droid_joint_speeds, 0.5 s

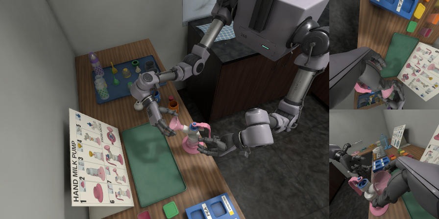R joints 47 -10 64 58 -97 -4, 582 34 1000, -58 58 -57, 70 72 3, 89, tips 15 -5 124, 25 101 125, 5 98 125, -11 40 60, -27 39 54. L joints 14 13 120 47 -90 146, 560 188 1015, 61 -79 -4, -4 -8 100, 42, tips 15 -19 124, 23 -76 125, 5 -75 125, -11 -40 66, -27 -38 59. Torso joints 454. Base. Camera 850 430 1733, -30 -53 -79, -82 57 -7

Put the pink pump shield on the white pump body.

[0.12, 0.06, -0.11, 0.06, -0.01, 0.00, 0.00, 0.000, -0.002, 0.000, 0.000, 0.003, 0.000, 0.000, 0.003, 0.000, 0.001, 0.000, 0.006, 0.001, -0.003, 0.011, 0.00, 0.00, 0.00, 0.00, 0.00, 0.00, 0.57, 0.000, 0.000, 0.000, 0.000, 0.000, 0.000, 0.000, 0.000, 0.000, 0.000, 0.000, 0.000, 0.000, 0.000, 0.000, 0.000, 0.000, 0.000, 0.000]
